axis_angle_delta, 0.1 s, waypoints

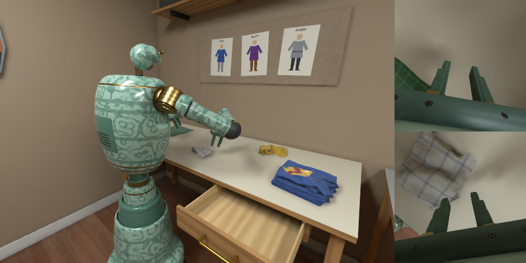R 461 -210 875, -10 26 -96, 77 -59 -24, 36. L 480 158 940, 34 -16 -93, -91 -31 -27, 34. Base. Camera -503 -886 1320, 72 63 -29, 65 -76 -1

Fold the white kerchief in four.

right position: 0.4 0.6 0.0; rotation: -0.29 -0.32 0.90 7.4
left position: 0.0 0.0 0.0
base: 0.0 0.0 0.0
